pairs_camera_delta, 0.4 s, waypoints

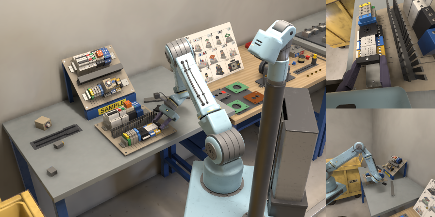R -35 60 1808, -67 73 -13, -60 -42 68, 46. Base. Camera 1089, -3 -83 -55

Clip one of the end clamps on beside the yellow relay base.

position x=-3 y=+15 z=+7 rotation rx=+0.1 ry=+0.0 rz=+0.1 grip=-9 | base forward=+0 left=+0 turn_left=+0.0
